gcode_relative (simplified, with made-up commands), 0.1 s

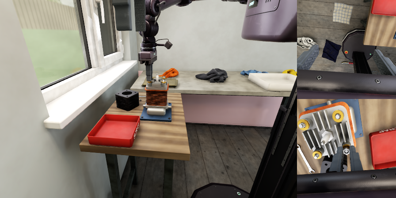R 463 -165 194, 0 0 -100, 14 99 0, 12. L 434 227 399, 0 0 -100, 0 -100 0, 110. Base. Camera 369 512 383, 14 -91 -40, -99 -14 -2

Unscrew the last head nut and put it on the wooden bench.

T1 G91 G1 X0.0 Y0.0 Z0.0 A0.0 B0.0 C11.7 S0.0
